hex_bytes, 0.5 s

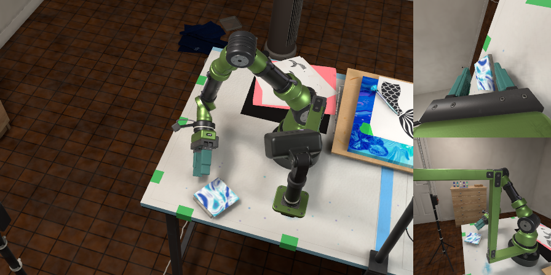R -7 1206 844, -5 46 -89, -36 82 45, 54. Camera 1268, 1 78 63, 100 -1 0

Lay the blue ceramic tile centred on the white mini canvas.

85868960980080080024D
